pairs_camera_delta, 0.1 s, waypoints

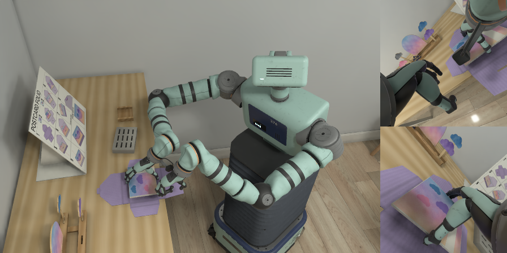R -186 208 1384, -5 74 67, -98 8 -17, 81, tips 13 -18 99, 18 96 100, 4 96 102. L -64 231 1256, 11 71 70, 94 -30 16, 39, tips 13 -4 97, 12 -75 97, 5 -36 63. Base. Camera 1911, 3 -74 -67

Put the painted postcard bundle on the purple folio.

R: position x=-2 y=+16 z=+14 rotation rx=-0.3 ry=-0.3 rz=-0.5 thumb thumb_x=-1 thumb_y=+5 thumb_z=+2 index index_x=-1 index_y=-6 index_z=+2 middle middle_x=+0 middle_y=-4 middle_z=+0 | L: position x=+0 y=+0 z=+1 rotation rx=+0.1 ry=-0.5 rz=+0.0 grip=-1 thumb thumb_x=-1 thumb_y=+0 thumb_z=-1 middle middle_x=+0 middle_y=+0 middle_z=+0 | base forward=+0 left=+0 turn_left=+0.0
